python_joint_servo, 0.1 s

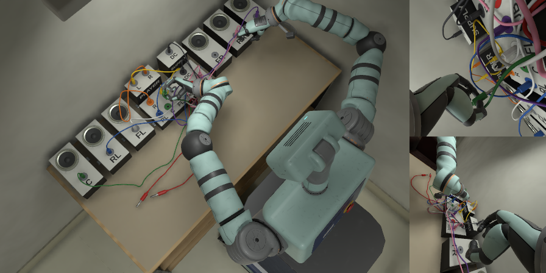R joints 55 84 -25 98 132 -66 -10, 563 -299 231, 16 20 -97, 61 75 26, 12, tips 14 22 91, 14 57 91, 6 37 62. L joints 113 9 -109 62 81 -119 82, 653 29 159, 29 92 -27, -96 29 -3, 1, tips 14 -31 90, 15 -51 92, 6 -38 52. Torso joints 161. Base. Camera 132 372 1421, 23 -24 -94, -73 -68 0
right.servo_j([0.956, 1.472, -0.438, 1.718, 2.296, -1.148, -0.182])
right.gripper.move(0.012)
right.move_thumb(0.014, 0.022, 0.091)
right.move_index(0.014, 0.057, 0.091)
right.move_middle(0.006, 0.037, 0.062)
left.servo_j([1.977, 0.152, -1.896, 1.089, 1.420, -2.070, 1.432])
left.gripper.move(0.001)
left.move_thumb(0.014, -0.031, 0.090)
left.move_index(0.015, -0.051, 0.092)
left.move_middle(0.006, -0.038, 0.052)
torso.move(0.161)
base.move(0.000, 0.000, 0.000)

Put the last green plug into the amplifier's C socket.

right.gripper.move(0.013)
right.move_thumb(0.015, 0.022, 0.091)
right.move_index(0.014, 0.058, 0.091)
left.servo_j([1.969, 0.147, -1.899, 1.082, 1.413, -2.066, 1.433])
left.gripper.move(0.000)
left.move_thumb(0.016, -0.041, 0.084)
left.move_index(0.017, -0.040, 0.086)
